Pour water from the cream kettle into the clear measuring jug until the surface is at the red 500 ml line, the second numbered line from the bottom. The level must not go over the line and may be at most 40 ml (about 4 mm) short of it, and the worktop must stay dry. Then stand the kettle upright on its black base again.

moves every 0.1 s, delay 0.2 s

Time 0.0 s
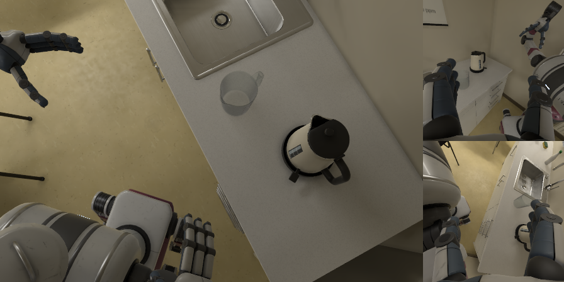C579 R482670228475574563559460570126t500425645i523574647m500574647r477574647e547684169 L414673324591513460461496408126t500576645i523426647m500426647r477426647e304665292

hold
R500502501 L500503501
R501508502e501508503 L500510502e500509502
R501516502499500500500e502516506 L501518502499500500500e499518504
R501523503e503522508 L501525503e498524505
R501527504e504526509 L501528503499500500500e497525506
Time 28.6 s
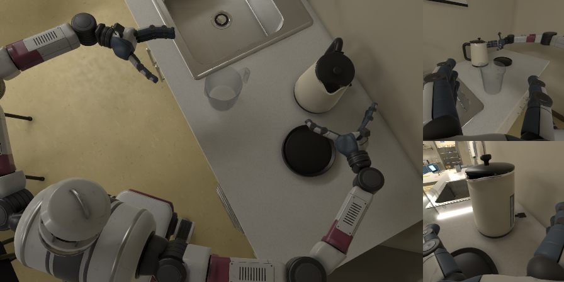C579 R599749322481523596598500519126t500399625i523602629m500602629r477601629e560731206 L463727361595508469468508406126t500576645i523426647m500426647r477426647e345711332

R499502504501500500500
R497503510
R496505518502500500500
R494506524503500501500
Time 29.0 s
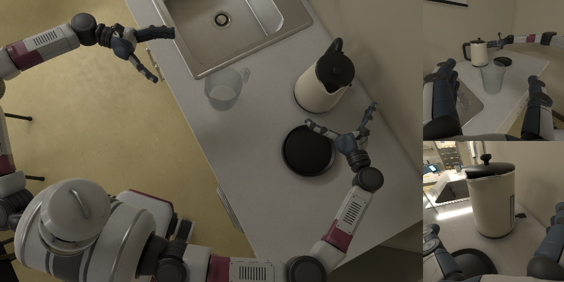C579 R599750324481522596598500519126t500399625i523602629m500602629r477601629e560731206 L463727360595508469468508406126t500576645i523426647m500426647r477426647e345711332

R493507529504500501500
R493506532504501500500
R493505531
R494502528501500500500t500503503i500495503m500495503r500495503
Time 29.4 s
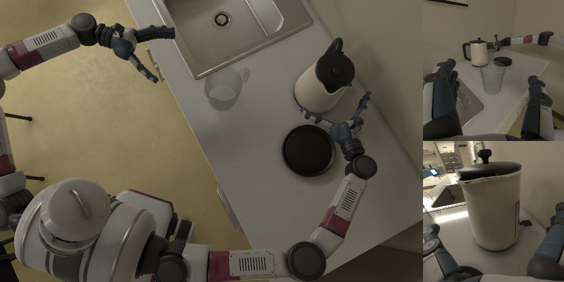C579 R596753336481517597598500519126t500399625i523602629m500602629r477601629e560731217 L463727360595508469468508406126t500576645i523426647m500426647r477426647e345711332

R496501523501500501500t500504504i500494504m500494504e497497523
R497500519t500508508i500490506m500490506r500491506
R497500514t500510509i500494503m500494503r500494503
R498499511t500504504i500495503m500495503r500495503
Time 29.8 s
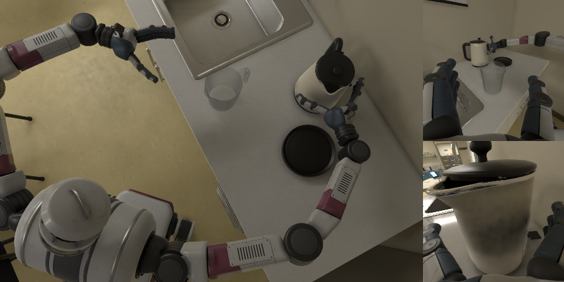C579 R594753346481516597598501519126t500401627i523597632m500597632r477597632e559731225 L463727361595508469468508406126t500576645i523426647m500426647r477426647e345711332

R499499506t500505504i500496503m500496503r500496502
Rt500503502i500498501m500498501r500499500
Rt500510506i500494503m500495503r500496502
Rt500503502i500498501m500498501r500499501
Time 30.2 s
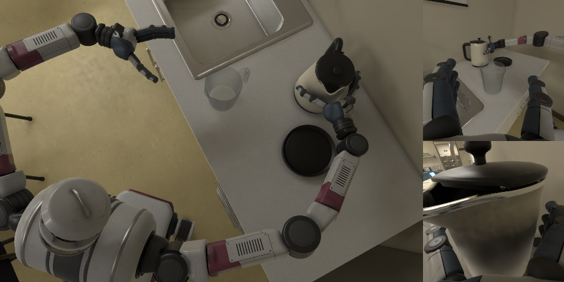C579 R593753350481515597598500519126t500407634i523591636m500590636r477590636e558730230 L463727361595508469468508406126t500576645i523426647m500426647r477426647e345711332

Rt500509505i500495503m500495503r500495503
Rt500504503i500496504m500495504r500496504
Rt500509506i500491507m500490507r500490507
Ri500490507m500490507r500490507
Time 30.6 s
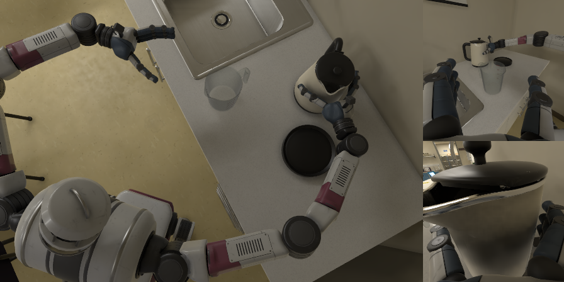C579 R593753350481515597598500519126t500414638i523587638m500587638r477587638e558730230 L463727361595508469468508406126t500576645i523426647m500426647r477426647e345711332

Rt500509505i500488506m500489506r500488507
Rt500509503i500487503m500488503r500488504
Rt500496498i500488502m500489502r500488502
Rt500501500i500501500m500500501r500498500
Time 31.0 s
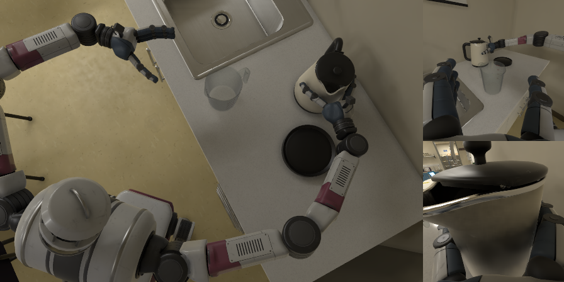C579 R594753349481515597598500519126t500423643i523573646m500574646r477575646e558730230 L463727360595508469468508406126t500576645i523426647m500426647r477426647e345711332

Rt500502501m500503500r500501501
Rt500512505i500499501m500499501r500497502
Rt500512506i500492502m500491502r500491503
Rt500511505m500490502r500489503
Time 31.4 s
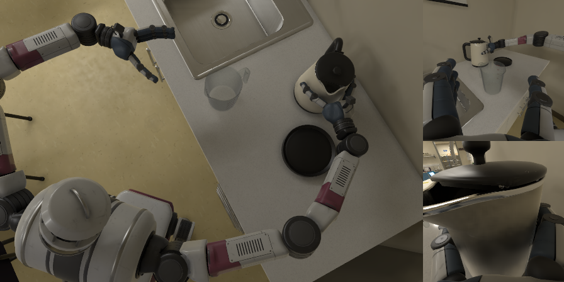C579 R594753349481515597598500519126t500423643i523573646m500574646r477575645e558730230 L463727360595508469468508406126t500576645i523426647m500426647r477426647e345711332

R500499500t500511505r500489503
R500496501t500513505
R500493501t500514505m500492502
R500489501t500515505i500495501r500489503
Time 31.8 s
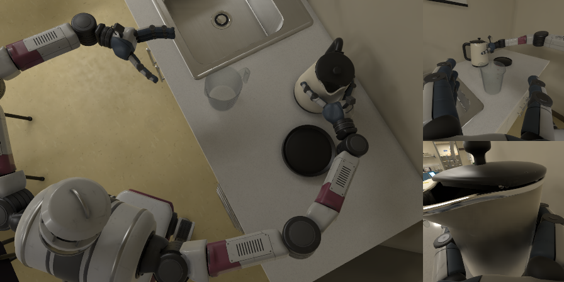C579 R594753349481516597598500519126t500424645i523569647m500571646r477573646e558730229 L463727361595508469468508406126t500576645i523426647m500426647r477426647e345711332

R499488500
R499491499t500516505i500494502m500491503r500488503
R500495500
R500497501t500517505i500493502m500489503r500488504
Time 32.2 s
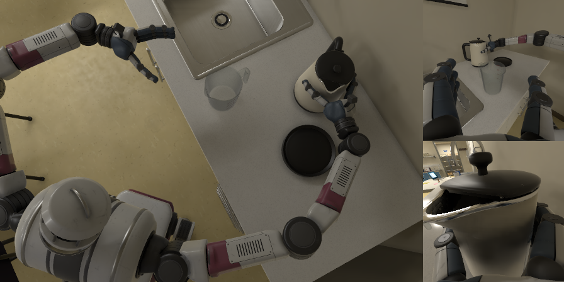C579 R594749349481515597598500519125t500427646i523567647m500569647r477571646e558729229 L463727360595508469468508406126t500576645i523426647m500426647r477426647e345711332

hold
Rt500518505i500492502r500487504
hold
Rt500520505i500491502m500488503r500485503
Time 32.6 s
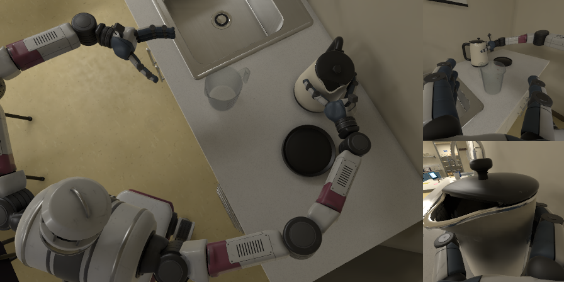C579 R594749349481515597598500519124t500427646i523567648m500569647r477571646e558729229 L463727361595508469468508406126t500576645i523426647m500426647r477426647e345711332

hold
Rt500522505i500490502m500486503r500484503
hold
Rt500524506i500489502m500485503r500483504
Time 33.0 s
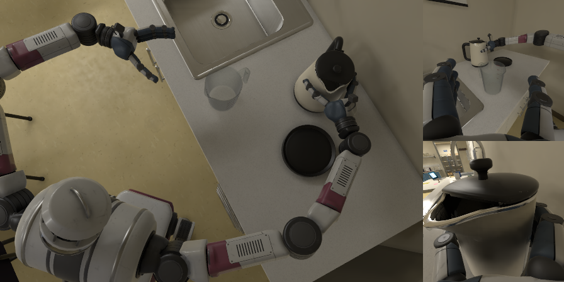C579 R594749350481515597598500519124t500428646i523566648m500569647r477571646e558729229 L463727361595508469468508406126t500576645i523426647m500426647r477426647e345711332

hold
Rt500526506i500489502m500485503r500483504
hold
Rt500528506i500488502m500484503r500481504
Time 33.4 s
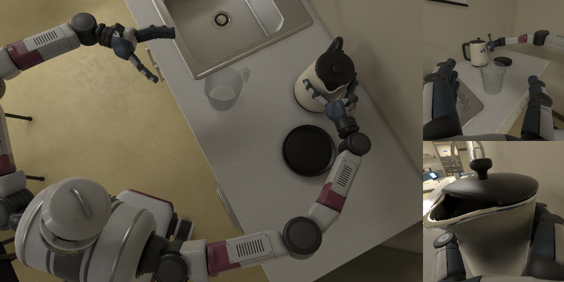C579 R594749349481515597598500519123t500427646i523566648m500568647r477570646e558729229 L463727361595508469468508406126t500576645i523426647m500426647r477426647e345711332

hold
R499497500t500530506i500487503m500482504r500480505
R499495500
R499493500
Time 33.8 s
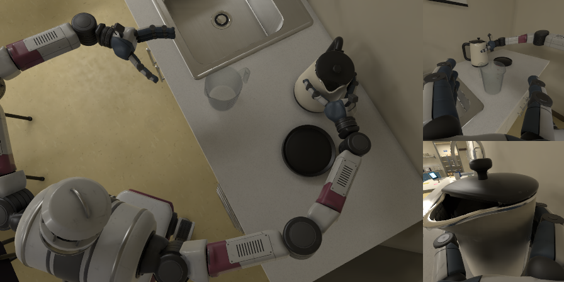C579 R594749350481516597598500519123t500428646i523566647m500568647r477570646e558729229 L463727361595508469468508406126t500576645i523426647m500426647r477426647e345711332

R499491499
R499490498
R499491498
hold
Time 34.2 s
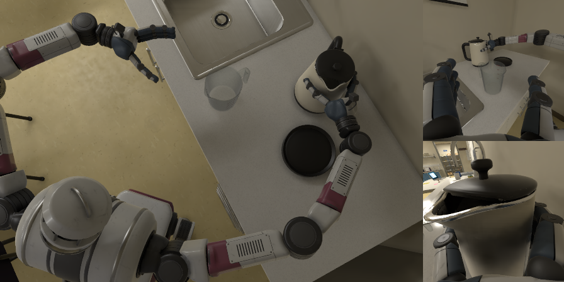C579 R594747350481516597598501519123t500428646i523566648m500568647r477570646e558728229 L463727361595508469468508406126t500576645i523426647m500426647r477426647e345711332

R499496500
hold
hold
hold
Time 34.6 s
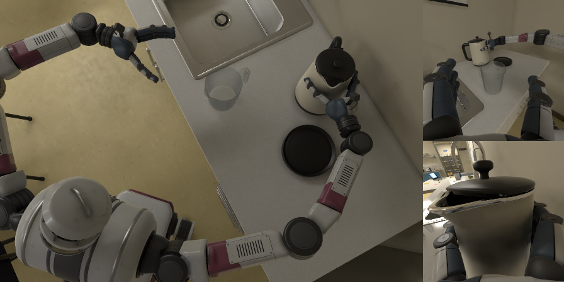C579 R594746350481516597598501519122t500428646i523566648m500568647r477570647e558727229 L463727361595508469468508406126t500576645i523426647m500426647r477426647e345711332

R500499496501501499500
R500500492501503499500
R500502489500507500500i500486503m500482503r500480504
R500503488500510500500
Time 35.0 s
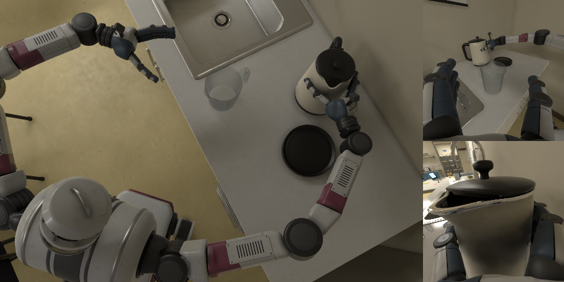C579 R594747349482516597598500518122t500428646i523566648m500568647r477570647e558727228 L463728361595508469468508406126t500576645i523426647m500426647r477426647e345711332

R498501490500513500500
R497500495500514500500
R496499497500515499500
R496499497499515499500
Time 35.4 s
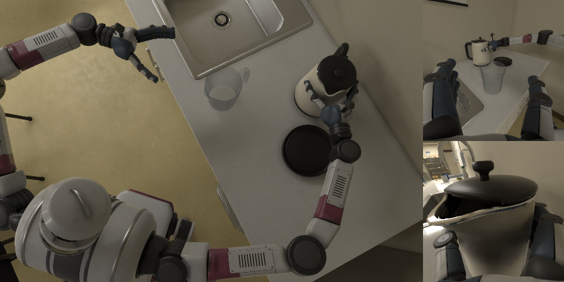C579 R594748345501515599600501499122t500428646i523566648m500567647r477569647e560728216 L463728361595508469468508406126t500576645i523426647m500426647r477426647e345711332

R496498497499515500500
R497498498500515500500
R497498498500515500500
R497498499499516500500
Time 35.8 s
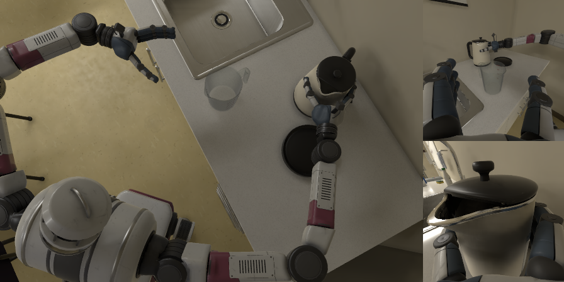C579 R593748344523515596597500477122t500428646i523566648m500567647r477569647e560728212 L463728361595508469468508406126t500576645i523426647m500426647r477426647e345711332

R497498499499516500500
R497498499499515500500
R498498499499515500500
R498498499500515500500
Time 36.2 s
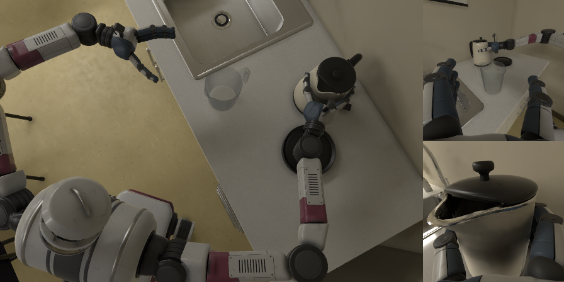C579 R592748344542516590591500458122t500428646i523566648m500567647r477569647e560726213 L463728361595508469468508406126t500576645i523426647m500426647r477426647e345711332

R498498499500516500500t500528506
R498498499500516500500e498497519
R499498499499516500500
R499498499499515500500
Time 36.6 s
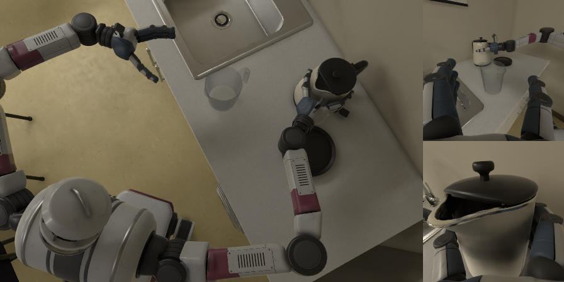C579 R592748344560515578579500439122t500428646i523566648m500567647r477569647e559724219 L463728361595508469468508406126t500576645i523426647m500426647r477426647e345711332

R499497500500515500500
R499497500500516500500
R500497500500516500500
R500497501499515500500
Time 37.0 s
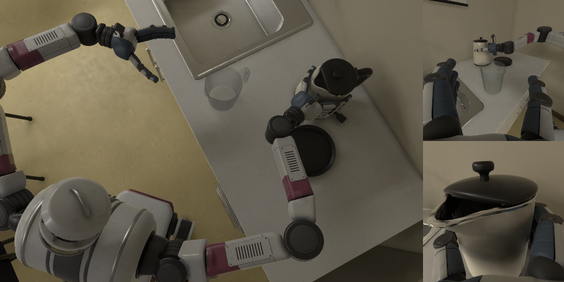C579 R592748343576516563564500423122t500427646i523566648m500567647r477569647e558722228 L463728361595508469468508406126t500576645i523426647m500426647r477426647e345711332

R500498501499515500500
R500497500500515500500
R500497500500514500500
R500498500500511500500
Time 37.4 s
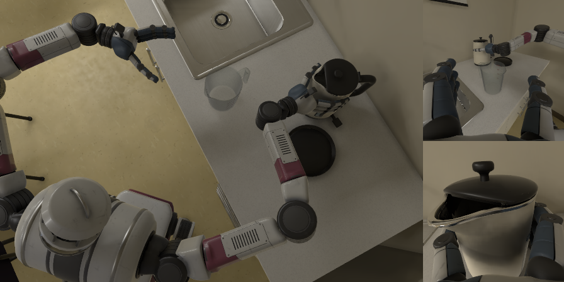C579 R593748344589516542543500410122t500427646i523565648m500567647r477569647e553720243 L463728361595508469468508406126t500576645i523426647m500426647r477426647e345711332

R499499500500507500500
R499502499500504500500t500521505i500489502m500486503r500486503
R500503499t500507502i500496501m500495501r500495501
Rt500499500i500501500m500501500r500501500
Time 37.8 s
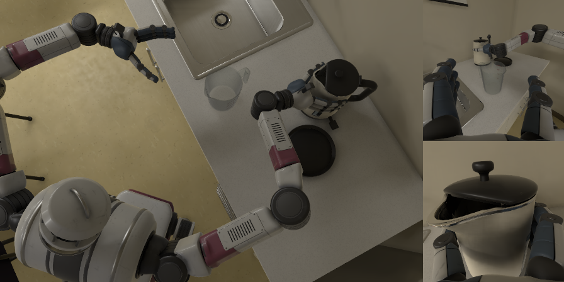C579 R593748344594515532532500405122t500427645i523565648m500567647r477569647e550720249 L463727361595508469468508406126t500576645i523426647m500426647r477426647e345711332

Rt500499500i500503500m500503500r500503500
Rt500498500i500504500m500504500r500504500
Rt500498500i500505500m500505500r500504500
Rt500489493i500515494m500514494r500512494
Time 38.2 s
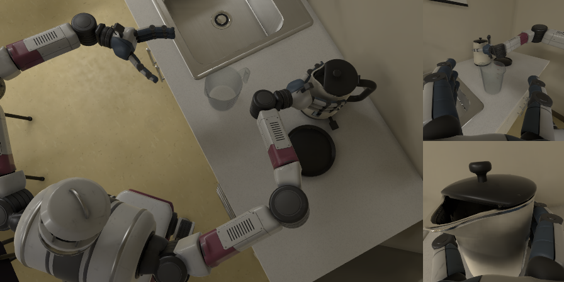C579 R593749344594515531532500405126t500423644i523568648m500570647r477572647e550720249 L463728361595508469468508406126t500576645i523426647m500426647r477426647e345711332

Rt500480485i500522487m500519489r500518489
Rt500478482i500521487m500517489r500517489
Rt500489491m500513491r500513492
Rt500497497r500507495
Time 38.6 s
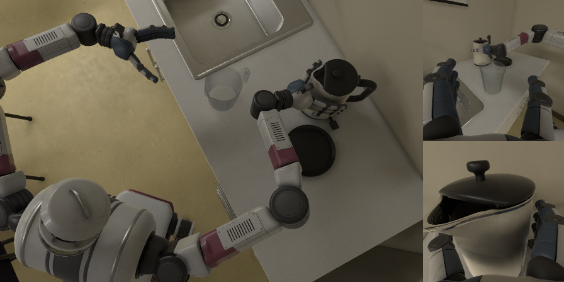C579 R593749343594516531532500405126t500408634i523587639m500586639r477587639e550720249 L463728361595508469468508406126t500576645i523426647m500426647r477426647e345711332

hold
hold
Rt500501501
hold
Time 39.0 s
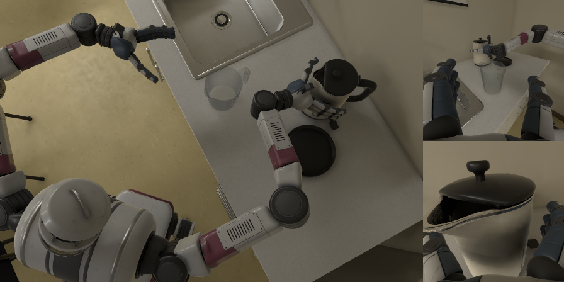C579 R593749343594516531532500405126t500404631i523593634m500593634r477594634e550720249 L463728361595508469468508406126t500576645i523426647m500426647r477426647e345711332

hold
hold
hold
R499500500
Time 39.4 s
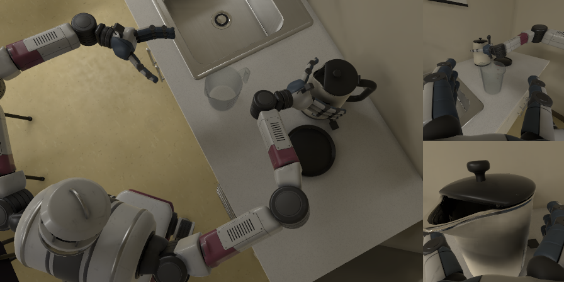C579 R593749343594516531532500405126t500405631i523593634m500593634r477594634e550720249 L463728361595508469468508406126t500576645i523426647m500426647r477426647e345711332

R497500498500499500500
R494499497500497501500
R492498495500494501500 L502500498500499501500
R492499494500491501500 L504501497500498503500
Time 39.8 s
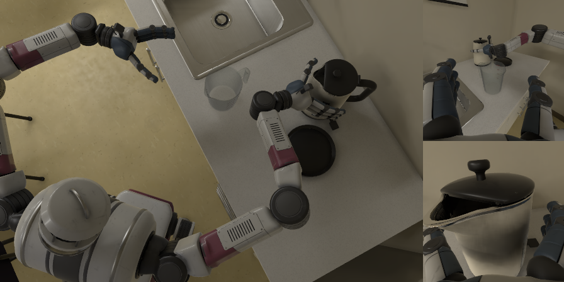C579 R592749343593516532533500405126t500405631i523593634m500593634r477594634e551720249 L463728361595508469468508406126t500576645i523426647m500426647r477426647e345711332

R496500494499488501500 L507502495500496506500
R500500495499486501500 L510503493500495508500
R501500495499486501500 L514504490500494509500
R502500495499486501500 L516505489500493511500
